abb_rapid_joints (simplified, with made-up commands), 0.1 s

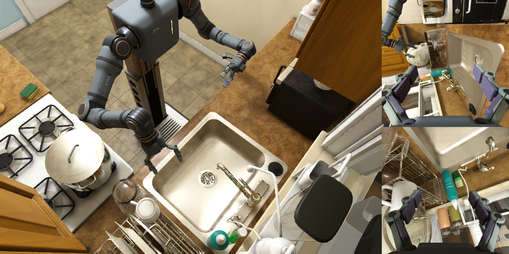R joints 27 61 108 56 -92 44, 562 -431 1252, 57 -6 -82, 42 88 23, 94. L joints 2 29 109 101 -86 19, 430 106 1136, 2 -96 -29, 3 29 -96, 106. Torso joints 859. Camera 826 -609 2156, -30 35 -89, 75 66 1
T_ROB_R: MoveAbsJ [27.3,60.7,107.5,56.4,-92.0,43.5], v10, fine, tool0;
T_ROB_R: g_MoveTo 94.0;
T_ROB_L: MoveAbsJ [2.5,29.3,109.0,101.3,-85.6,19.3], v10, fine, tool0;
T_ROB_L: g_MoveTo 106.0;
Set_torso [859.1];

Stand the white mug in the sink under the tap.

T_ROB_R: MoveAbsJ [27.3,60.6,106.6,45.4,-92.8,44.4], v500, fine, tool0;
